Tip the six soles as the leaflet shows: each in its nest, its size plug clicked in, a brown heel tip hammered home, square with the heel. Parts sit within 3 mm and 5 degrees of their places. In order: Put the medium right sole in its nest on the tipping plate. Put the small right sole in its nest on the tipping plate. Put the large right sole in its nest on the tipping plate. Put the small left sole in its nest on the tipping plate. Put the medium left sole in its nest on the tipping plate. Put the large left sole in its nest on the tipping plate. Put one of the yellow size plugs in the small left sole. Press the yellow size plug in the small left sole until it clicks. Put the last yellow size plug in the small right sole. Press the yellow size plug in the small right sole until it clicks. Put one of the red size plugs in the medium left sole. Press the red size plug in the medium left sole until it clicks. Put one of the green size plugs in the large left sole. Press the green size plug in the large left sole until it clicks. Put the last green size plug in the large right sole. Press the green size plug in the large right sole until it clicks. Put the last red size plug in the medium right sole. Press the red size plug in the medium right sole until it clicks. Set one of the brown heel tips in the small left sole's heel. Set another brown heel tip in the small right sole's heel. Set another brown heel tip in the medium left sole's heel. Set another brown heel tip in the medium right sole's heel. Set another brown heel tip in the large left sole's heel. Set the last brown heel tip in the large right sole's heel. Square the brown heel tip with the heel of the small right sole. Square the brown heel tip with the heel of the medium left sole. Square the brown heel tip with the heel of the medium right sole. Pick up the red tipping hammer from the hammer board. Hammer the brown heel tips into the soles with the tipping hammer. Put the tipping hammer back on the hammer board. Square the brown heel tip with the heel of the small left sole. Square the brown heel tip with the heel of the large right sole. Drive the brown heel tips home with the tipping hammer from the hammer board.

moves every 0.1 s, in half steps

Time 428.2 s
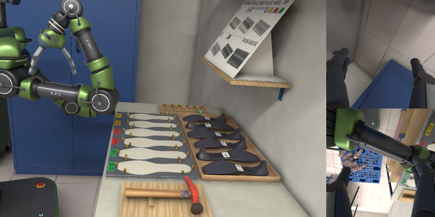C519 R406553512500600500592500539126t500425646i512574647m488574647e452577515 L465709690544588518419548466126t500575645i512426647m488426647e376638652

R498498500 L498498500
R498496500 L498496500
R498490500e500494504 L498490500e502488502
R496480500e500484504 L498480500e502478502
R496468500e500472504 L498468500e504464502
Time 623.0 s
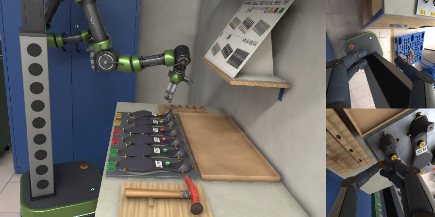C519 R519595590475597493475487404003t500489645i512514648m488504645e444552584 L412580655516591461496461408058t500539646i512463647m488463647e319546678

R506528440
R500528472
R500518489
Ri500490496
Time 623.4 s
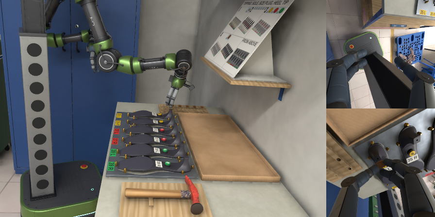C519 R520599583475597493476487404003t500489645i512514648m488504645e445552582 L412580655515591461496461408058t500539646i512463647m488463647e319546678

hold
hold
hold
R497500501500500496500
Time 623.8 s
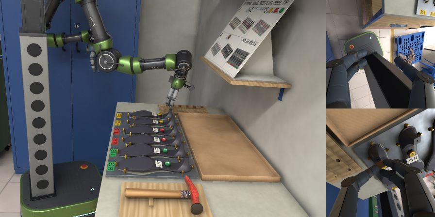C519 R520600582475597493476487404003t500489645i512514647m488504645e445552582 L412580655515591461496461408058t500539646i512463647m488463647e319546678

R499500504500502489500
R498502506501502487500
R498502506501502487500
hold
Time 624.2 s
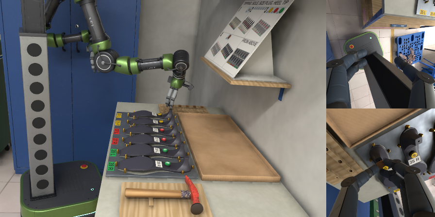C519 R520600583481598493475488404003t500489645i512514647m488504645e442553582 L412580655515591461496461408058t500539646i512463647m488463647e319546678

R499500502500502494500
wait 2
R497498501500500500500
hold
R497500501
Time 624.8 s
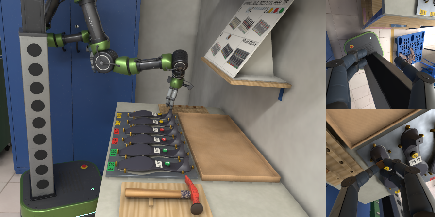C519 R521600583483598493474489404003t500489645i512514647m488504645e441553582 L412580655515591461496461408058t500539646i512463647m488463647e319546678

R497502501
R497504501
hold
R498502499
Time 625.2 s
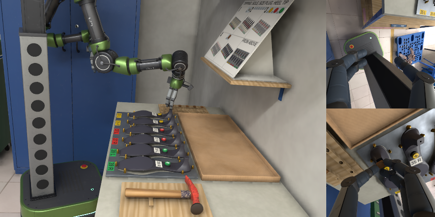C519 R520601584483598493474489404003t500489645i512514647m488504645e441553582 L412580655515591461496461408058t500539646i512463647m488463647e319546678

R498502499t500504499
R498504499
hold
R498504499
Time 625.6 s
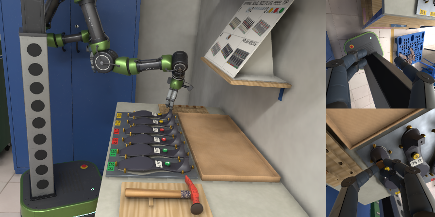C519 R521602583483598493474489404004t500488646i512513647m488504645e441553582 L412580655516591461496461408058t500539646i512463647m488463647e319546678

R497504501
R497508501
R497510501
R498510499
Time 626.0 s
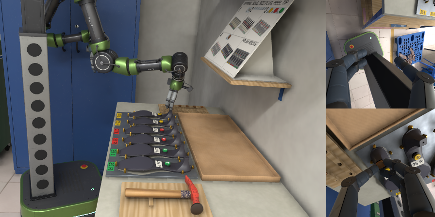C519 R521603583483598493474489404004t500488646i512513647m488504645e441553582 L412580655516591461496461408058t500539646i512463647m488463647e319546678

Rt500504499
Rt500502499i500493497m500502501
Ri500493498
hold
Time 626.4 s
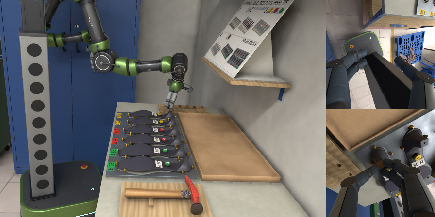C519 R521604583483598493474489404005t500487646i512513647m488506645e441553582 L412580655516591461496461408058t500539646i512463647m488463647e319546678

hold
Rt500501500i500497499
Rt500501500i500500499m500499500
Rt500499500i500502500m500501500
Rt500497500i500503500m500503500
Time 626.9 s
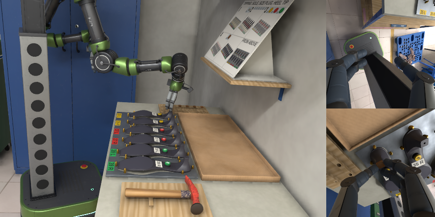C519 R521604583483598493474489404006t500487646i512515647m488506645e441553582 L412580655516591461496461408058t500539646i512463647m488463647e319546678

Rt500496500i500503500m500505500
Rt500493500i500506500m500510501
Rt500495500i500503500m500510501
hold
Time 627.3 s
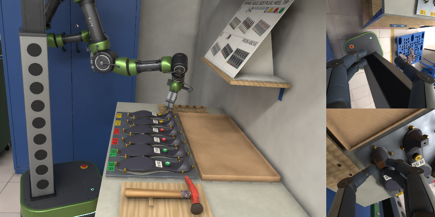C519 R521604583483598493474489404019t500481646i512519647m488514646e441553582 L412580655515591461496461408058t500539646i512463647m488463647e319546678

Ri500500499m500504500
Rm500502500
R497486501499498497500
R496464505498492493500m500501500
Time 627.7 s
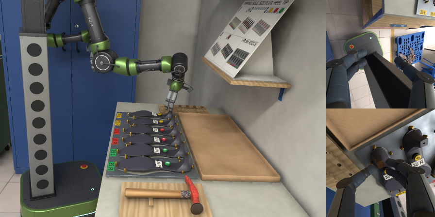C519 R521603583483598493474489404022t500480646i512519647m488518646e440553582 L412580655515591461496461408058t500539646i512463647m488463647e319546678

R496454509498480484500
R497462518494464476500
R497478525490452470500
R497490529487442472500
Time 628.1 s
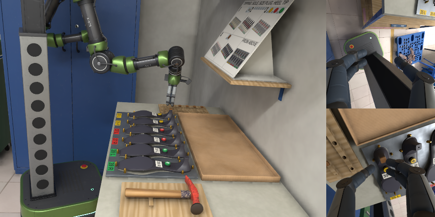C519 R521598585495599488488488401022t500480646i512519646m488519646e437554584 L412580655515591461496461408058t500539646i512463647m488463647e319546678

R497496529485438473500
R499500530484436475500
R498502532482434476500
R498502532482436476500
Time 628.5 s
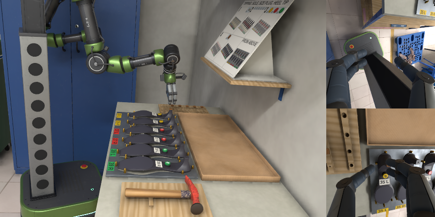C519 R521598591518597481524477406022t500480646i512519646m488519646e432556586 L412580655515591461496461408058t500539646i512463647m488463647e319546678

R498500532479436477500
R499500530478436479500
R498500532478436481500
R498502532477436482500
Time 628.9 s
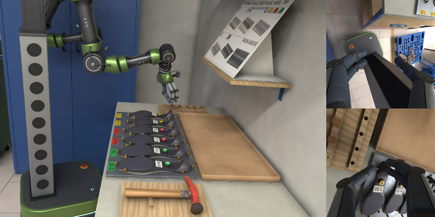C519 R522598596536591480552462423022t500480646i512519646m488519646e427557587 L412580655516591461496461408058t500539646i512463647m488463647e319546678

R498502532474436484500
R501502530473436485500
R501500530473436487500
R501502530471436491500
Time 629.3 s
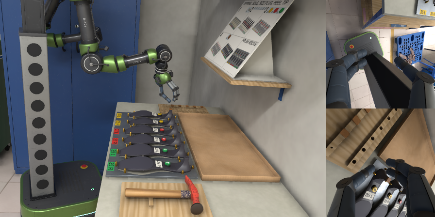C519 R523598601551584482570448452022t500480646i512519646m488519646e423557588 L412580655516591461496461408058t500539646i512463647m488463647e319546678

R501502530471436493500
R501502530468436494500
R500500532468436494500
R503500531467436496500
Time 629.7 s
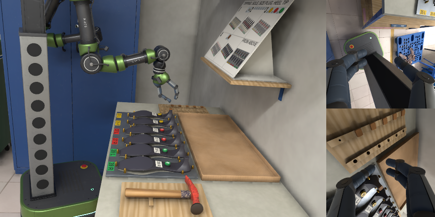C519 R523598606559580488579440489022t500480646i512519646m488519646e422557589 L412580655516591461496461408058t500539646i512463647m488463647e319546678

R503500531468436498500
R503500531467436502500
R503500531467438502500
R504500529470438501500
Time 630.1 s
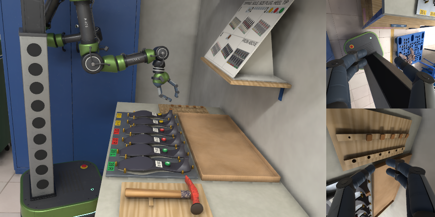C519 R524599610562579494577441523022t500480646i512519646m488519646e422557590 L412580655516591461496461408058t500539646i512463647m488463647e319546678

R502500529470438501500
R502500529471436504500
R502500529469436507500
R504500529469436509500
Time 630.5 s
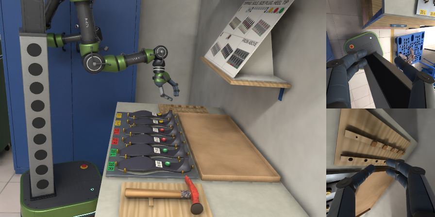C519 R525599616560580504561451562022t500480646i512519646m488519646e423557591 L412580655516591461496461408058t500539646i512463647m488463647e319546678

R504500527469438514500
R504502527470438516500
R505508526472442521500
R506518524471446530500
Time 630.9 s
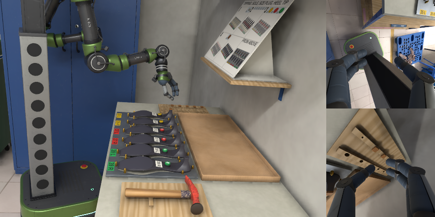C519 R525600620550586509540468586022t500480646i512519646m488519646e427556593 L412580655516591461496461408058t500539646i512463647m488463647e319546678

R505532519474456533500
R503546514480470529500
R502546507488484521500
R499532502
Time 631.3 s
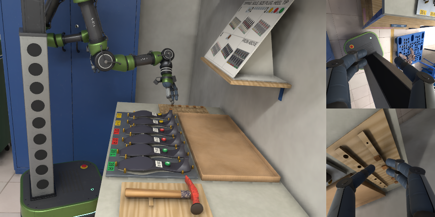C519 R526606623535593507529482594022t500480646i512519646m488519646e434555597 L412580655516591461496461408058t500539646i512463647m488463647e319546678

hold
hold
hold
hold
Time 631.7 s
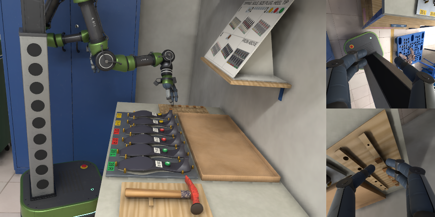C519 R526608623533594506528484595022t500480646i512519646m488519646e435554598 L412580655516591461496461408058t500539646i512463647m488463647e319546678

R500506500499496508500
R503512499499494514500
R501520498499494514500
R501522498500496511500
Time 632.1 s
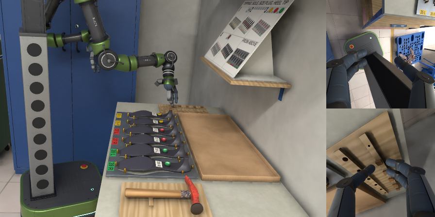C519 R526610623527596506527486595022t500480646i512519646m488519646e437554599 L412580655516591460496461408058t500539646i512463647m488463647e319546678

R498518499
hold
hold
hold
hold
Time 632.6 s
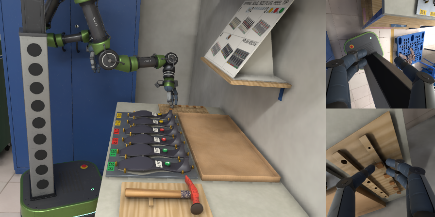C519 R526612623526596507526486595022t500480646i512519646m488519646e438553599 L412580655516591461496461408058t500539646i512463647m488463647e319546678

Rt500506499i500495500m500496500
hold
Rt500506500i500495500m500496500
Rt500504500i500495500m500496500
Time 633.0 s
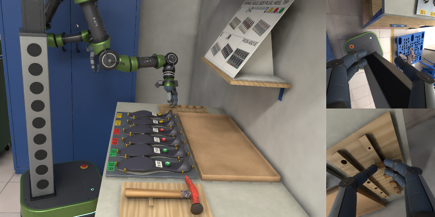C519 R526612623526596507526486595012t500485645i512515647m488515646e438553599 L412580655516591461496461408058t500539646i512463647m488463647e319546678

Rt500504500i500495500m500496500
Rt500500499i500499500m500496500
Rt500499500i500500499m500495500
Rm500495500
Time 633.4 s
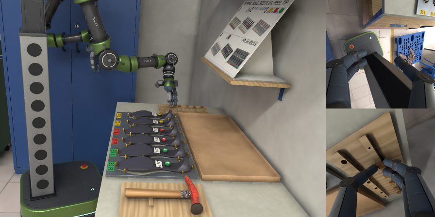C519 R526612623526596507526486595010t500485645i512514647m488510646e438553599 L412580655516591461496461408058t500539646i512463647m488463647e319546678

Rm500495500
Rm500495500
Rt500503499i500499499m500499499
Rt500506498i500496499m500498499
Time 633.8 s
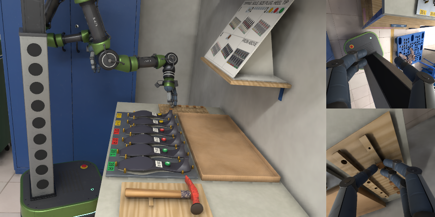C519 R526612623526596507526486595007t500485646i512514646m488506646e438553599 L412580655516591461496461408058t500539646i512463647m488463647e319546678

Rt500507497i500495498m500498498
Ri500494499
R498490499i500494498
R498476499501500498500t500503499
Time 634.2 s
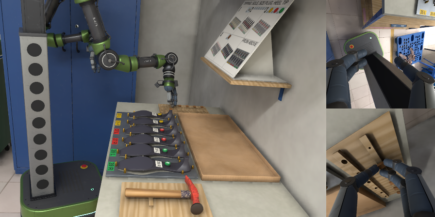C519 R526612623526596507526486595004t500489644i512514647m488504645e438553599 L412580655516591461496461408058t500539646i512463647m488463647e319546678

R498450495502500494500
R498424489504500491500
R496418462504500489500
R496430421502500488500
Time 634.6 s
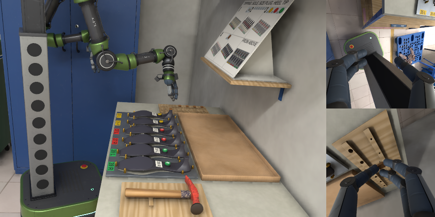C519 R526601620530595509525483595004t500488644i512514646m488504644e436554597 L412580655516591460496461408058t500539646i512463647m488463647e319546678

R494454384502498490500
R496472361499498491500
R493484351
R495488348495498496500
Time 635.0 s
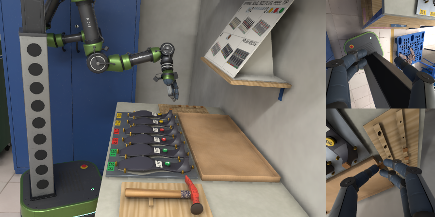C519 R525596598534594510524482595004t500488644i512514646m488504644e429556591 L412580655516591460496461408058t500539646i512463647m488463647e319546678

R493488347
R495488348497498497500
R492490349496498499500
R494490350498498499500
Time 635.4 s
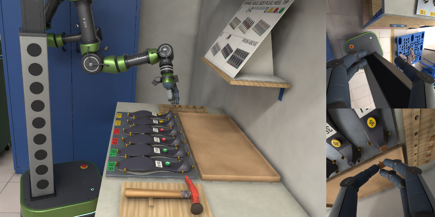C519 R525595574535593509522483596004t500488644i512514646m488504644e425557587 L412580655516591460496461408058t500539646i512463647m488463647e319546678

R495504369
R497524404
R497534443i500493497
R498526473
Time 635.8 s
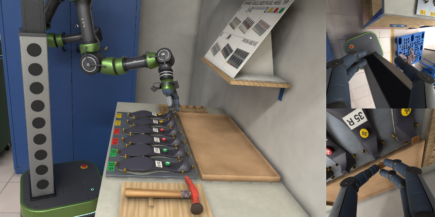C519 R525598559535593509522483596004t500488644i512514646m488504644e425557584 L412580655516591461496461408058t500539646i512463647m488463647e319546678

hold
hold
hold
hold
R495502502503498497500
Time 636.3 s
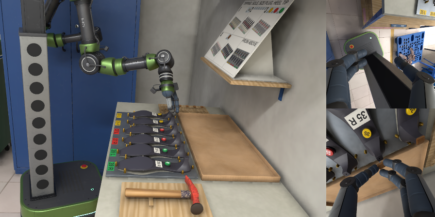C519 R525599558535593509522483596004t500488644i512514646m488504644e425557584 L412580655516591461496461408058t500539646i512463647m488463647e319546678

R490504503506498496500
R490504503506498496500
hold
hold
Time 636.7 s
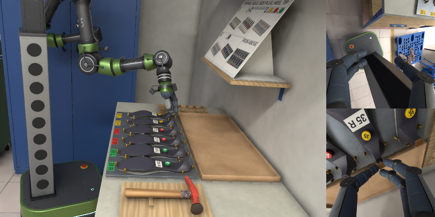C519 R524600558536592512520480596004t500488644i512514646m488504644e423557584 L412580655516591461496461408058t500539646i512463647m488463647e319546678

hold
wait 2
R498502499501498498500
hold
R498504499
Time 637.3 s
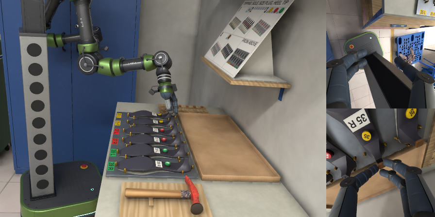C519 R524600558537592512520480596004t500488644i512514646m488504644e423557584 L412580655516591461496461408058t500539646i512463647m488463647e319546678

hold
R500504500
R500504500
hold
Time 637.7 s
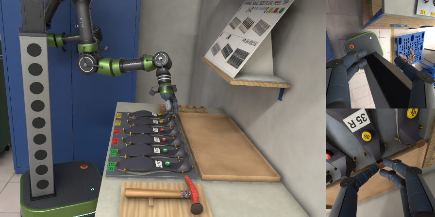C519 R524601558537592512519479596004t500488644i512514646m488504644e423557584 L412580655516591461496461408058t500539646i512463647m488463647e319546678

R497504501
R497506501
R497510501
R497512501
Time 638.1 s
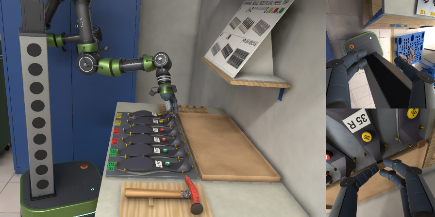C519 R524602558537592512519479596004t500488644i512513646m488504644e422557584 L412580655516591461496461408058t500539646i512463647m488463647e319546678

R498498499
R500492500
hold
Rt500502500
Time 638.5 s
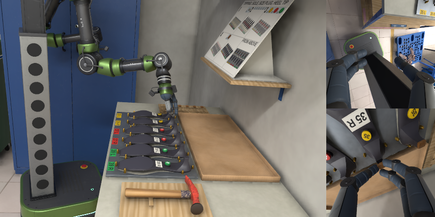C519 R524602558537592512519479596002t500488644i512512645m488504644e422557584 L412580655515591461496461408058t500539646i512463647m488463647e319546678

hold
hold
R498494499
R500490500502498501500t500504499
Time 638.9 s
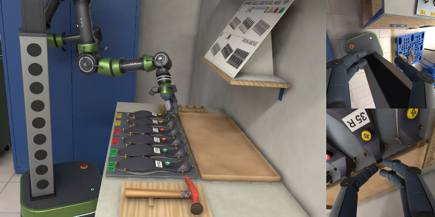C519 R524601558537592512519479596004t500487645i512512645m488504644e422557584 L412580655516591461496461408058t500539646i512463647m488463647e319546678

R501490498506490502500
R503492497511484504500
R501496496511484504500
R501498496
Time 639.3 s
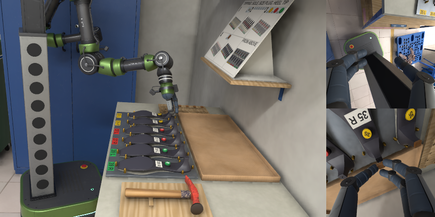C519 R524600558534592520513475596004t500487646i512513645m488504644e424557584 L412580655516591461496461408058t500539646i512463647m488463647e319546678

hold
hold
hold
R497498501496506499500
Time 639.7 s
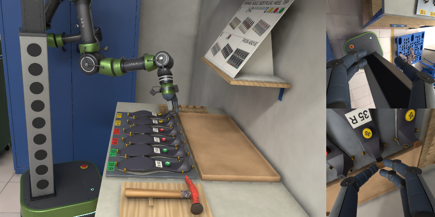C519 R524600558533592521512474596004t500487646i512513645m488504644e425557583 L412580655516591461496461408058t500539646i512463647m488463647e319546678

R496496500493512497500
R495496502487520495500
R494496504486524492500
R494496504486524492500
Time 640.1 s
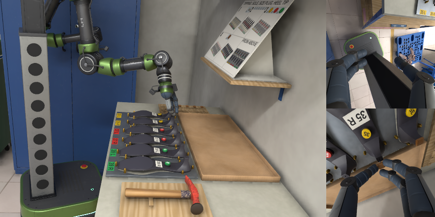C519 R524600558538592511521480596004t500487646i512513645m488504644e423557584 L412580655516591461496461408058t500539646i512463647m488463647e319546678

R495496502490518494500
R497496501493512497500
hold
hold
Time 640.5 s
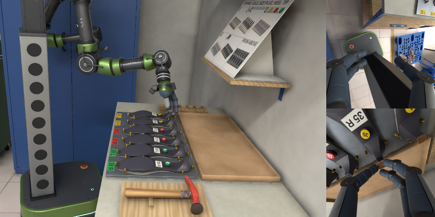C519 R524599558540592505527483595004t500487646i512513645m488504644e422557585 L412580655516591461496461408058t500539646i512463647m488463647e319546678

hold
hold
R499502502
R499506504
hold
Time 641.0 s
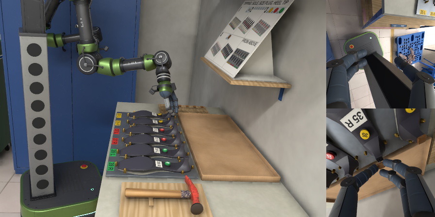C519 R524600558540592504528483595004t500487646i512513645m488504644e422557585 L412580655516591461496461408058t500539646i512463647m488463647e319546678

hold
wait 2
R498500499
R498502499
hold
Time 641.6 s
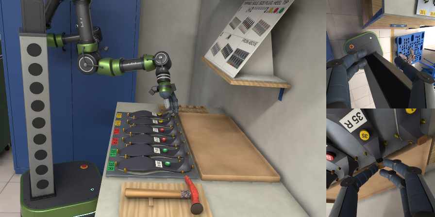C519 R524601558540592505528483595004t500487646i512513645m488504644e422557585 L412580655516591461496461408058t500539646i512463647m488463647e319546678

R497504501
hold
R497504501
hold
